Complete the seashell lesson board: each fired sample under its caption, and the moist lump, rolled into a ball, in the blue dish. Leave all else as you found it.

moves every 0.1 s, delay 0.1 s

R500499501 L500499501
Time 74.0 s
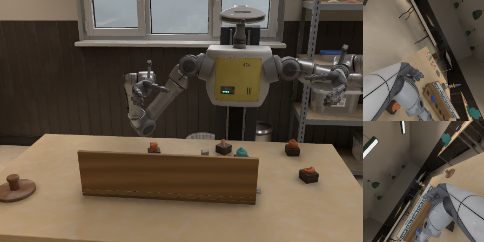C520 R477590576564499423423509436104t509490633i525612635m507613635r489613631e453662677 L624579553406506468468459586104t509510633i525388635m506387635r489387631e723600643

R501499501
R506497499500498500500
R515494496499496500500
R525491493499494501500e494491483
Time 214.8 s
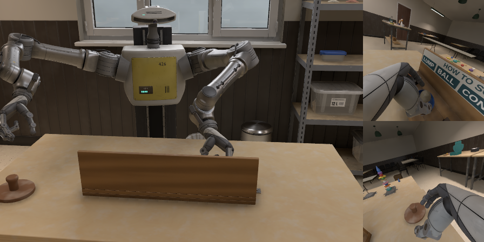C520 R370608522552568448429500429055t513515634i526586635m507586635r489544571e327556644 L527626492467566432410500544030t513482634i516417636m507453580r489457571e565560603

L499476535
L496477545
L494480551501500500500
L492483553
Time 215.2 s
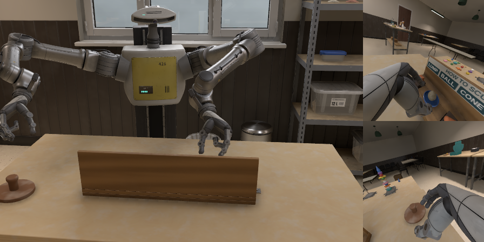C520 R370608522552568448429500429055t513515634i526586635m507586635r489544571e327556644 L527618504468567433410500544031t513483634i516416636m507453580r489457571e572549611

L491486552502500500500
L491487549e507481516
L493489539
L495493528
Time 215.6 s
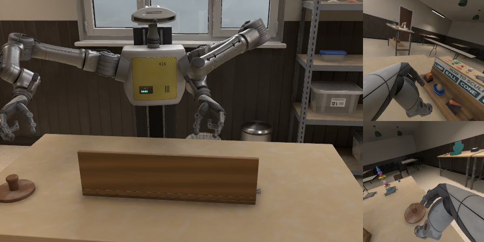C520 R370608522552568448429500429055t513515634i526586635m507586635r489544571e327556644 L523610529468567434410500544031t513483634i516416636m507453580r489457571e578540619

L498497515
hold
L501499502
hold
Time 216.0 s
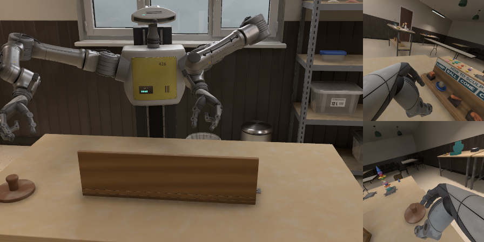C520 R370608522552568448429500429055t513515634i526586635m507586635r489544571e327556644 L522608536468568434410500544031t513483634i516416636m507453580r489457571e579537622

hold
hold
hold
hold
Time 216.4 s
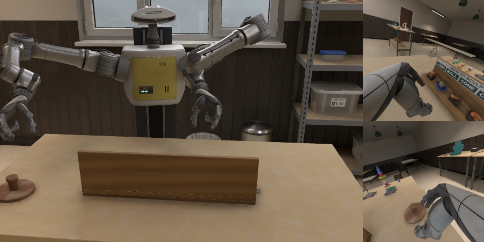C520 R370608522552568448429500429055t513515634i526586635m507586635r489544571e327556644 L522608536468568434410500544031t513483634i516416636m507453580r489457571e580537622

hold
hold
hold
hold
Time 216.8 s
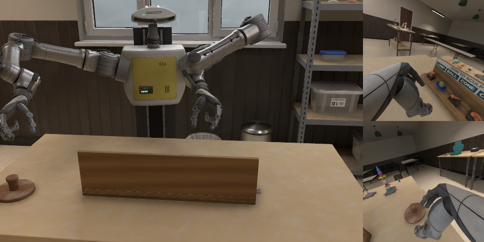C520 R370608522552568448429500429055t513515634i526586635m507586635r489544571e327556644 L522608536468568434410500544031t513483634i516416636m507453580r489457571e580537622

hold
